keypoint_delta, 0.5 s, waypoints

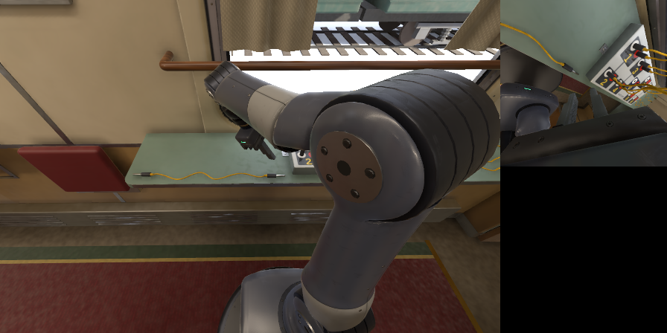R 65 400 400, 52 86 0, 46 -28 84, 26. Base. Head 0 50. Camera 521, 0 76 65, 100 0 0

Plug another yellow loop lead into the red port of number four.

R411583504581433486545454500
